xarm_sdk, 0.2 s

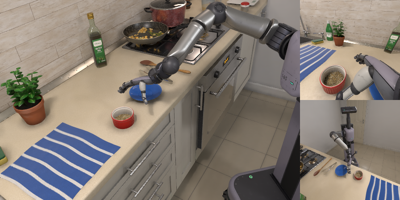R 703 -129 87, 54 44 -72, 66 -75 3, 81, tips 12 -30 91, 17 108 92, 3 108 93, -11 109 90. Camera 743 708 695, -11 -79 -60, -98 19 -8
arm.set_servo_cartesian([703.2, -128.6, 86.5, 177.3, -43.9, 42.9])
arm.set_gripper_position(850)
arm.move_thumb(12.3, -29.8, 90.8)
arm.move_index(17.5, 107.7, 91.6)
arm.move_middle(3.2, 108.1, 93.1)
arm.move_ring(-10.7, 108.5, 89.5)

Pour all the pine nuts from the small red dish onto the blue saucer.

arm.set_servo_cartesian([722.7, -112.6, 62.2, 177.4, -43.9, 42.9])
arm.move_thumb(12.4, -27.2, 92.7)
arm.move_index(17.5, 103.3, 95.0)
arm.move_middle(3.2, 103.2, 97.0)
arm.move_ring(-10.7, 104.1, 93.5)
